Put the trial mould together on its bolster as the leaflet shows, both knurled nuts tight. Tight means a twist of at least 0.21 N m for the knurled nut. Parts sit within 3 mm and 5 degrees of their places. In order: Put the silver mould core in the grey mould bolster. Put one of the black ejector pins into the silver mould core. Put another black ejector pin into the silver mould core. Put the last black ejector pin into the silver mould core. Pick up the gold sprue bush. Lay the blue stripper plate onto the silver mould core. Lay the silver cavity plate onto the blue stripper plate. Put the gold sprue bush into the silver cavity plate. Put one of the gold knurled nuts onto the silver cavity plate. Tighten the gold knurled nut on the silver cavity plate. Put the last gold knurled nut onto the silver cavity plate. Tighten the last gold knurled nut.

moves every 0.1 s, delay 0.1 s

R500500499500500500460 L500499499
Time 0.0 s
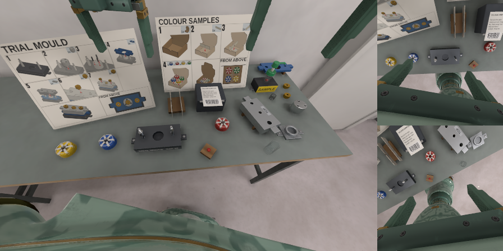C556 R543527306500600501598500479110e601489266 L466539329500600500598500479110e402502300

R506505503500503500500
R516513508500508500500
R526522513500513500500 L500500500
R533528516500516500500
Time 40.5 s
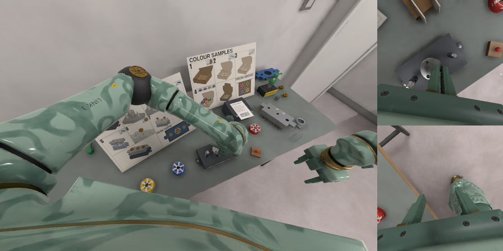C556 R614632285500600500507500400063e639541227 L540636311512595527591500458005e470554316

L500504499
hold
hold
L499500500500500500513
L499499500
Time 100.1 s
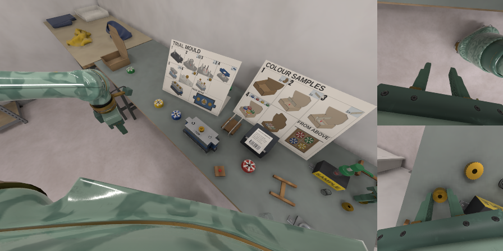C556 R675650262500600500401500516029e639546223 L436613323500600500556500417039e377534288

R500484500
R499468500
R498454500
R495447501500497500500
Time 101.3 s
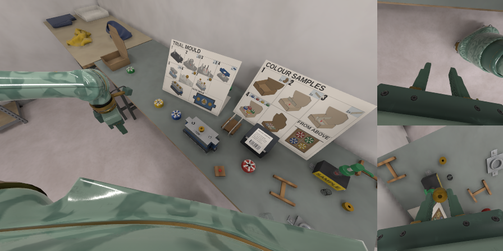C556 R650602270499600503424501435029e636537198 L436612323500600500555500417039e377534288

R449483522500482501500
R449484523500482501500
R449484523500482501500
R450485522500482501500
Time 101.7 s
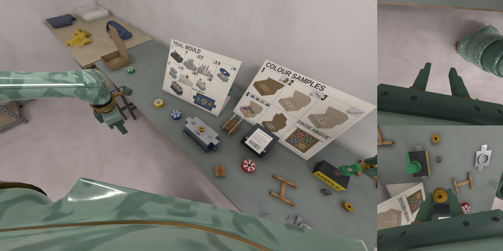C556 R628595280498600502444501417029e638536207 L436612323500600500555500417039e377534288

R450486523500482501500
R450488525500481501500
R450490526499477500500e500494549
R451493527500471500500e496492551
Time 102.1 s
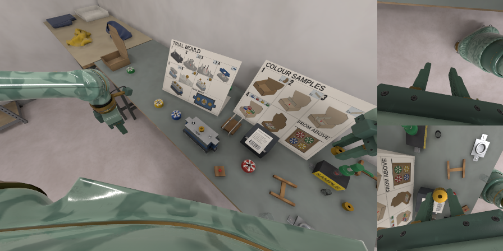C556 R607590291497600501471500404029e639535225 L436613323500600500555500417039e377534288

R452495529500468499500e493491552
R453498529500466499500
R453501530501465499500
R453504530501465500500
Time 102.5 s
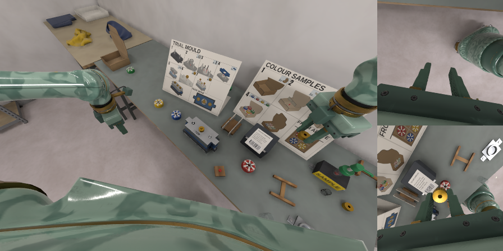C556 R587589304500600500520500402029e634532249 L436613323500600500555500417039e377534287

R453507529501469500500
R453511527501475500500
R452515526501479501500
R453518525500482501500
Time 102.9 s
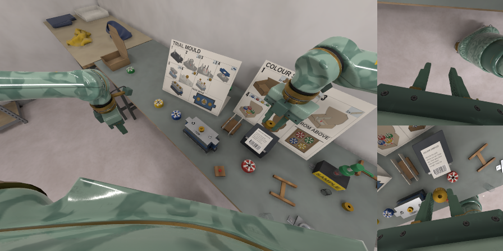C556 R566593316501600500557500418029e622532270 L436613323500600500555500417039e378534288

R454521523500483501500
R453522523501483501500
R453522523501483501500
R454522523501483501500
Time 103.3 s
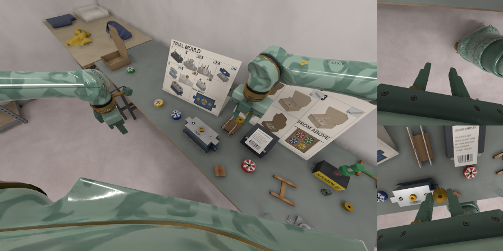C556 R546603326500600499576499435029e605537285 L436613323500600500555500417039e378534288

R454522523501483501500
R454522523501483501500
R454522523501484500500
R454522523501484500500
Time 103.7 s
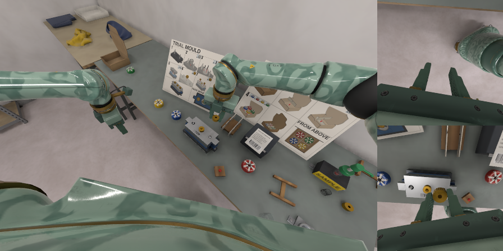C556 R526612336500600499590499456029e583542295 L436613323500600500555500417039e377534287

R456521522501484501500
R460521520502485501500
R474521514502490501500
R488520507
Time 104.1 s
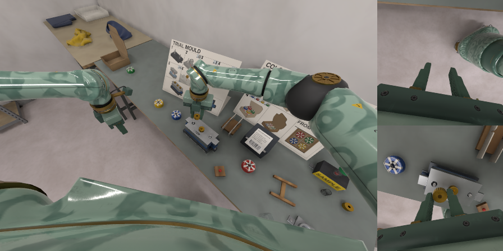C556 R510621344500600500597500476029e562548297 L436613323500600500556500417039e378534287

R497512503501499500500
R501504501500500500500
hold
R500500499
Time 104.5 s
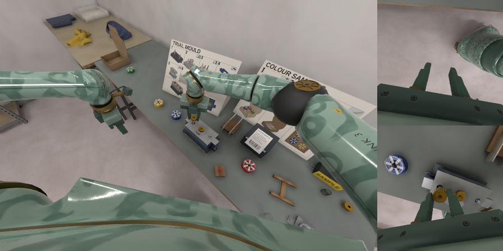C556 R509624345500600500597500477029e560550297 L436613323500600500555500417039e378534287

hold
hold
R500505500
R499510500
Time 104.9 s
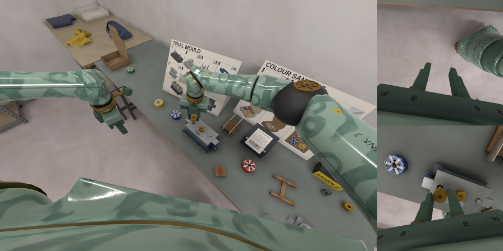C556 R509625345500600500597500476029e559551297 L436613323500600500555500417039e378534287

R499509499
R500506500501500500500
R501505500
R501505499
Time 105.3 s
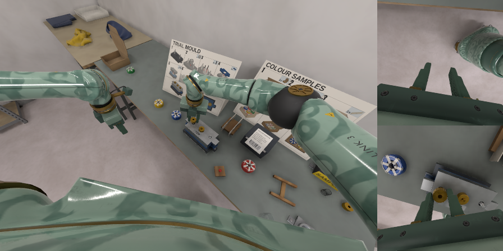C556 R509629345500600500597500476029e559553297 L436613323500600500555500417039e378534287

R500506499
R500507500
R500504500
hold
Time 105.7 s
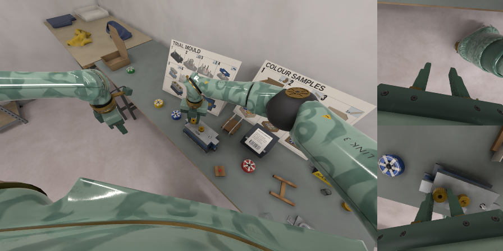C556 R509631345500600501597500476029e558554297 L436613323500600500555500417039e378534288

hold
R500504500500522500500
R500504500500546500500
R500504500500555500500e500510497
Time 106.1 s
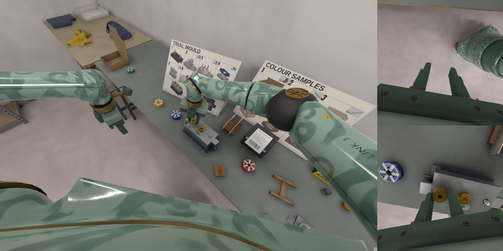C556 R509631345500600500584500446029e558555296 L436613323500600500555500417039e378534288

R500504500500555500500e500511497
R500503500500556500500e499509498
R500503500500556500500
R500503500500556500500
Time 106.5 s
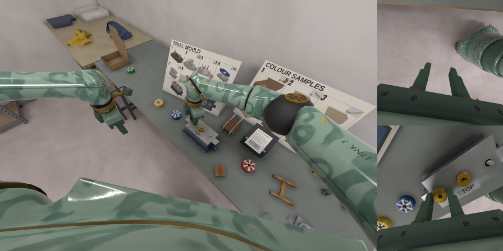C556 R509631345500600500518500402029e558558295 L436613323500600500555500417039e378534288

R500503499500556500500
R500503499500556500500
R500503499500556499500
R500503499500556499500
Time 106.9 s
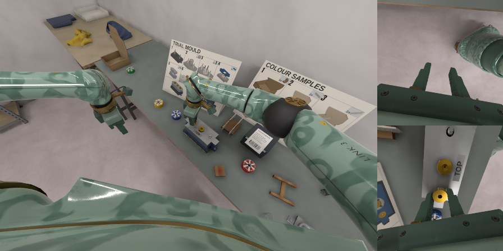C556 R509631345501600500439501421029e558560295 L436613323500600500555500417039e378534288

R500503499500556500500e498512496
R500503499500556500500
R500503499500556500500
R499503499500556500500e499504499
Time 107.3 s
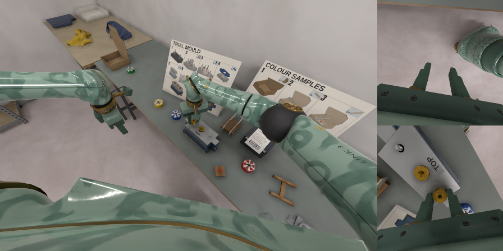C556 R509631346500600500400500491029e558564293 L436613323500600500556500417039e378535288

R499503499500556500500
R499503499500556500500e499501499
R499503499500556500500
R499503499500555500500e499501500
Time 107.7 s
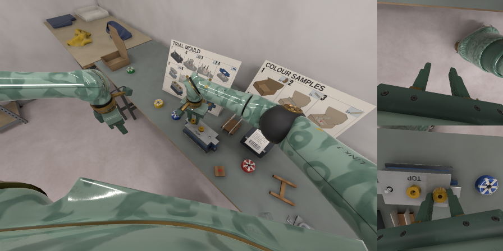C556 R509631346500600500426500568029e557564293 L436613323500600500556500417039e378535288

R499503499500555500500
R499503499500556500500e500501500
R498503499500556500500
R498503499500556500500e499502500 L500500500
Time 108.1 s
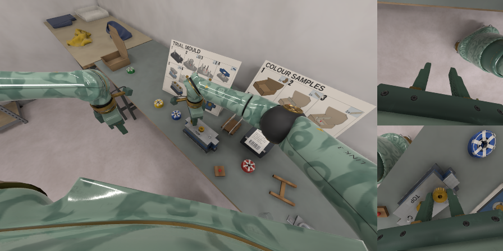C556 R509631345500600500500500600029e558564293 L436613323500600500555500417039e377535288

R498502499500556501500
R498502500500556501500
R498502500500552501500
R498502500500532501500
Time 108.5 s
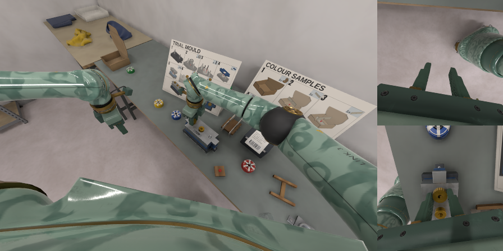C556 R509631345500600500572500569029e558566293 L436612323500600500555500417039e377534288

R498502500500512501500
hold
hold
R499502500500500500510
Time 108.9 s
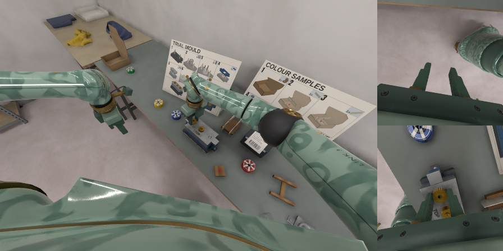C556 R509631345500600500579500561029e558566293 L436613323500600500556500417039e377534288

R499502500500500500509
R499502500
hold
R500499499500496501500
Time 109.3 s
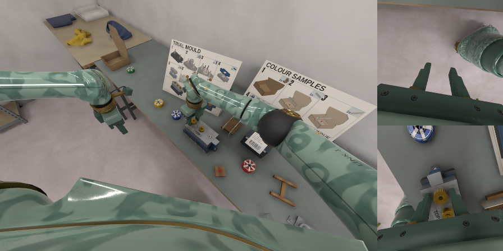C556 R509632345500600500579500561039e558566292 L436613323500600500555500417039e378534288

R500499500500477501500
R500500500500458500500
R500500500500448500500
R500499500500446500500
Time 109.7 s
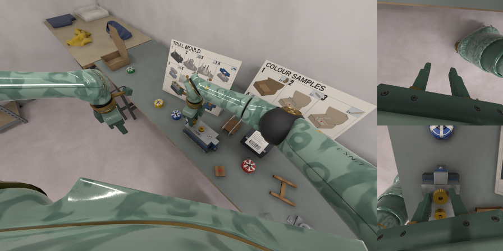C556 R508632345500600500537500593038e558564293 L436613323500600500555500417039e378534288

R501499499500446500500
R501499499500446500500
R500500500500446501500
R500499500500446501500
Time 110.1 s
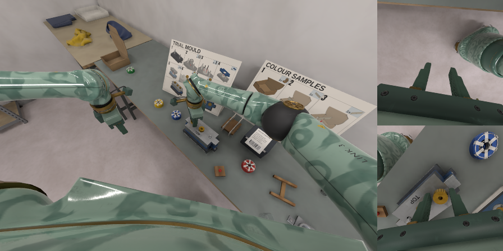C556 R509632345500600500458500591038e558561294 L436613323500600500555500417039e378534288

R500499499500446500500
R500500499500446500500
R500500500500446500500
R500499500500446500500
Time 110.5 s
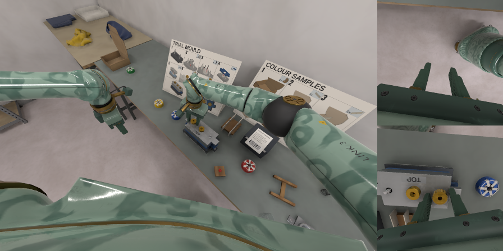C556 R509632345500600499405501532038e557558295 L436613323500600500555500417039e378534288

R500499500500446501500
R500500499500446501500
R501500499500446500500
R500499500500446500500
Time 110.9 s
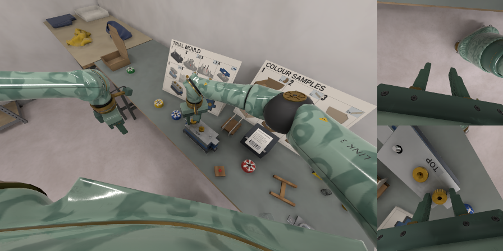C556 R509632345501600500412501453038e557555296 L436613323500600500555500417039e378534288

R500499500500446501500
R500499500500446501500
R500499500500446500500e500499500
R500500499500446500500
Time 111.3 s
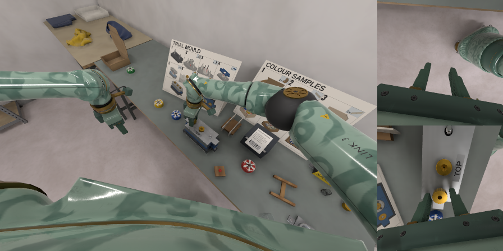C556 R508631345501600500474501404038e557554296 L436613323500600500555500417039e378534288

R500500499500446500500
R500499500500446500500
R500500500499446501500
R500500500499446501500
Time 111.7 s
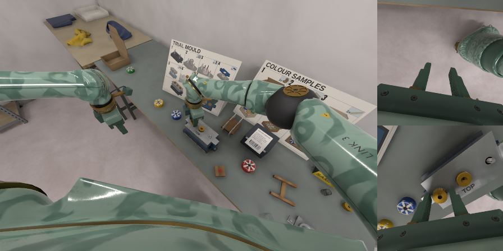C556 R508632345500600500552500415038e557552297 L436613323500600500555500417039e378534288

R500499500500446500500
R501499499501448500500
R501499499500461500500
R501499499499476500500
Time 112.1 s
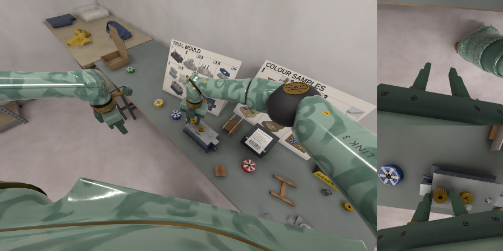C556 R509632345500600501596500470038e557551297 L436613323500600500555500417039e378534288

R501499500500488500500
hold
hold
R500499499500500500462
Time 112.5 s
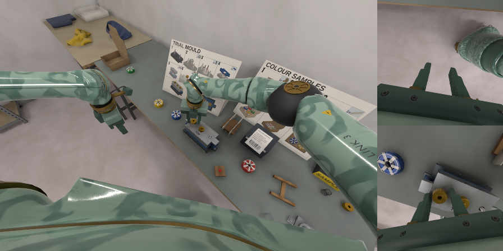C556 R509631345500600501598500481038e557550297 L436613323500600500555500417039e378534288

hold
hold
hold
R501500500500504500500
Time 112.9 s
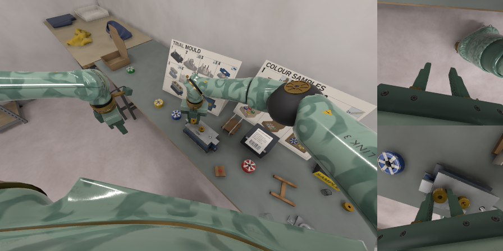C556 R509631345500600501598500481029e557550297 L436613323500600500555500417039e378534287

R501500500500524500500
R501500500500544500500
R501500500500554500500
R501500500500556500500
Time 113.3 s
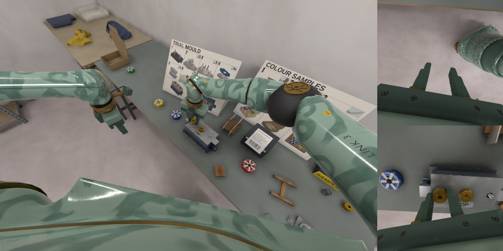C556 R509631345500600501574501433029e557551297 L436613323500600500555500417039e378534288

R501500499500556499500
R501500499500556499500e501507498
R501500499500556500500
R501500499500555500500
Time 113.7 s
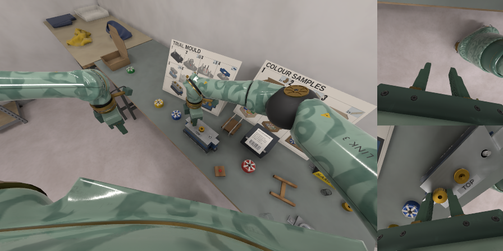C556 R509632345500600501499501400029e558554296 L436613323500600500555500417039e378534287

R501499499500555500500
R501499499500556500500
R501499499499556499500
R501499498499556499500
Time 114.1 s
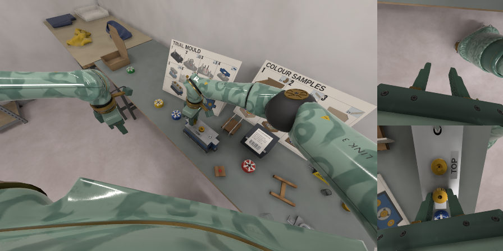C556 R509632345500600500426500433029e557555296 L436613323500600500555500417039e378534287

R501499498500556500500
R501499498500556500500
R501499498500556499500
R501499498499555499500
